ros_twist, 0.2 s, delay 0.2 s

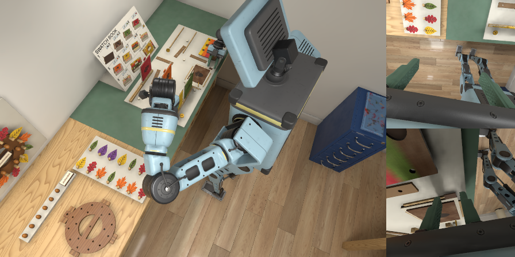R 421 -342 832, -8 52 -85, -99 -15 0, 34. L 283 320 1229, 0 0 -100, 0 -100 0, 110. Base. Camera -29 696 2120, 21 -41 -89, -83 -55 6

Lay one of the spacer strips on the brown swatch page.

right_twist: {linear: {x: 0.076, y: -0.014, z: 0.029}, angular: {x: -0.41, y: -0.84, z: 1.14}}
right_gripper: {position: 0.031}
left_twist: {linear: {x: 0.000, y: 0.000, z: 0.000}, angular: {x: 0.00, y: 0.00, z: 0.00}}
left_gripper: {position: 0.110}
cmd_vel: {linear: {x: 0.000, y: 0.000}, angular: {z: 0.00}}
